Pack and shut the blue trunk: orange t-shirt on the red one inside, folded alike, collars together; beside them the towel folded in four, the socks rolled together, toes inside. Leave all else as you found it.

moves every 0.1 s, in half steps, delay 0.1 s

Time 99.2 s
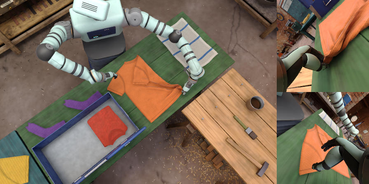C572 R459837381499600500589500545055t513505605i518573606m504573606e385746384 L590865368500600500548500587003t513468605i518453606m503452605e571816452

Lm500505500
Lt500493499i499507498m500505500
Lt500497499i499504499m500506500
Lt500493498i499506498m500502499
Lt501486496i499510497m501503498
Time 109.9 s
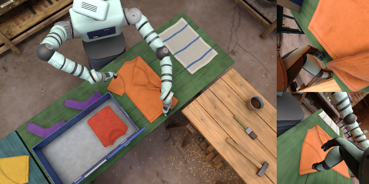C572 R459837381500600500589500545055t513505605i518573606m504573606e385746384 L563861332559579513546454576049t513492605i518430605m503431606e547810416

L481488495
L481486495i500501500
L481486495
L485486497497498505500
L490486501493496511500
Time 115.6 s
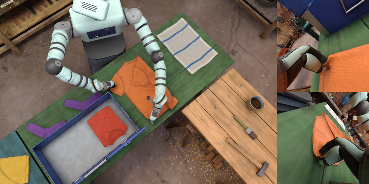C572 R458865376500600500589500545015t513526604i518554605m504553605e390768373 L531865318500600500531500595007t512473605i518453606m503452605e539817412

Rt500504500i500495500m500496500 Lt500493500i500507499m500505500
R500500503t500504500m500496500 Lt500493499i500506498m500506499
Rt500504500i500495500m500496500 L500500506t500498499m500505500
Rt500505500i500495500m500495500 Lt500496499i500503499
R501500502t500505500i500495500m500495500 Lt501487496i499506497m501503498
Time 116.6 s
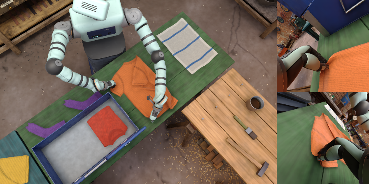C572 R459865377500600500589500545000t513533606i518544606m504543606e390768373 L531865318500600500531500595000t512470605i516458605m504458605e539817413

Rt501518494i499489496m500494497 L500500503
Rt502526491i498485494m501492496
Rt503528490i497484493m501491496
Re491516495
Rt503527489e475534489
Re467540489
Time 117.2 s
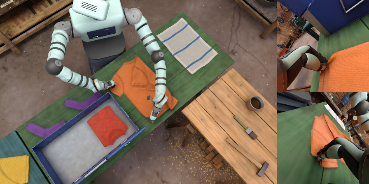C572 R459865377500600500589500545000t513533606i519542606m505542606e390768372 L531865318500600500531500595000t512470605i518458605m503458605e539817413

R497502503e463546490
Re460558489
Re461566491
Re456572495
Re459582498
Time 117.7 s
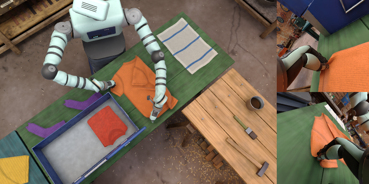C572 R459865377500600500589500546000t513533606i520541605m505542606e379780370 L531865318500600500531500595000t512470605i518458605m503458605e539817413

Re463590502
Re467594507
R498502501500500500500e473598512
Re481602518
Re489602525
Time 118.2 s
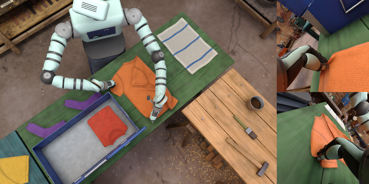C572 R459865377500600500589500546000t513533606i520541605m505542606e369803371 L531865318500600500531500595000t512470605i518458605m503458605e539817413

R498500501e498596528
R498482501e503554516 L500492506498502504500
R501462504498500501500e506504500 L501482504495502507500
R506452508498500504500e511480491 L504478505494504508500
R509450511 L505476509494504508500
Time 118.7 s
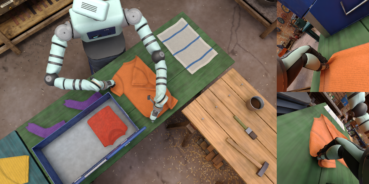C572 R459861377500600500589500546000t513533606i520541605m505542606e368819375 L531864318498600498532502595000t512469605i518458605m503458605e541817414

R512454514498500501500 L503480510494504508500
R516456516497500503500 L505482509492504506500
R520458517 L506482508494504508500
R525458521 L508484509494504508500
R526460522498500501500 L509484511494504508500
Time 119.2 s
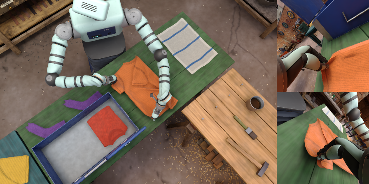C572 R463849380497600498589503546000t513533606i520541605m505542606e373813372 L532859319490599492535510593000t512469605i518458605m503458605e544818417

R529462525 L510484512494504508500
R532464528498500501500 L510484512492504506500
R533466530498500501500 L512486514494504505500
R536470530498500501500 L513486513495504507500
R536474530498500501500 L512488511494504508500
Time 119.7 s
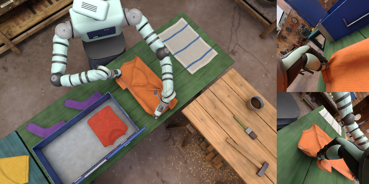C572 R472839387496600496589505546000t513533606i520541605m505542606e383807370 L536855322484598487538519591000t512469605i518458605m503458605e548819421

R537478532498500501500 L513490513492504506500
R540480535498500501500 L513490515492504506500
R541482536498500501500 L513490515494504508500
R540486535498500501500 L514492514494504508500
R540492535498500501500 L513492513492504506500
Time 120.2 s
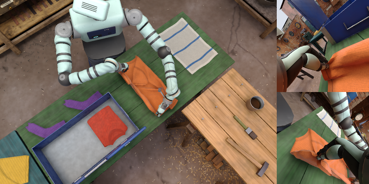C572 R483834396494600495589508546000t513533606i520541605m505542606e397803370 L539853324476595481540527588000t512469605i518458605m503458605e551821424

R540494535498500501500 L513494513492504506500
R540498535498500501500 L512496514492504506500
R538502533 L512498514494504505500
R538506533498500501500 L513498513494504505500
R537510532 L510500512492504506500
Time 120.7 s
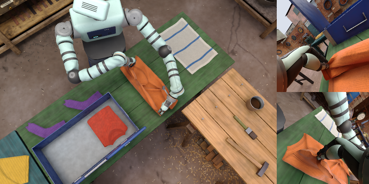C572 R495833405492599494588510546000t513533606i520541605m505542606e411801372 L544853327469592476541535584000t512469605i518458605m503458605e553824427

R536512530498500501500 L510502512492504506500
R533516530e541516521 L510502512492504506500
R529520528497500500500e535520520 L509502511492504506500
R527522527 L509504511492504506500
R526524522498500501500 L506506510494504505500
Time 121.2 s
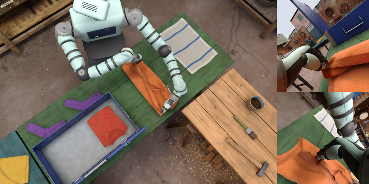C572 R505838413489599492588513545000t513533606i520541605m505542606e423803378 L547854330462588471542544580000t512469605i518458605m503458605e553826429

R522528520 L506508510494504505500
R520532520498500501500 L505508509492504506500
R517534517 L504508507492502506500
R513534513497502500500 L502508506492502506500
R509536511498500501500 L502508506492504506500
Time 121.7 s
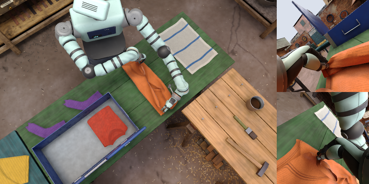C572 R512847418488599491588515545000t513533606i520541605m505542606e430807383 L550857332456583466541552575000t512469605i518458605m503458605e551829429

R506538508498500501500 L501508504493504504500
R502538506498500501500 L498510504493504504500
R500522503 L498506504495502504500
R497506503
hold
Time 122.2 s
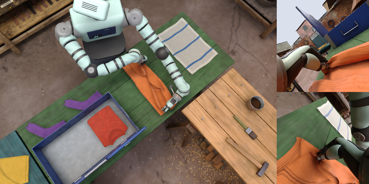C572 R514857419486599490588517545000t513533606i520541605m505542606e432812386 L551860332451579463541559570000t512469605i518458605m503458605e548828425

hold
R498496501
hold
L494494505
hold
hold
